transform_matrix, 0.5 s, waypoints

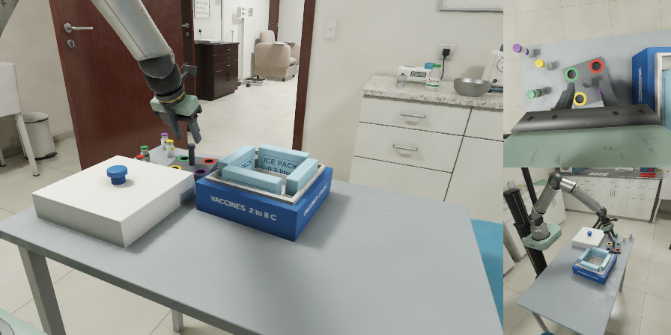R 673 109 906, 44 -1 -90, -1 -100 1, 47. Camera -23 -378 1190, 84 37 -40, 41 -91 3
matrix: 0.899 -0.013 0.438 0.673 -0.009 -1.000 -0.012 0.109 0.438 0.007 -0.899 0.906; gripper: 0.047

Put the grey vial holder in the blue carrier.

matrix: 0.898 -0.004 0.440 0.683 -0.005 -1.000 0.000 0.109 0.440 -0.002 -0.898 0.875
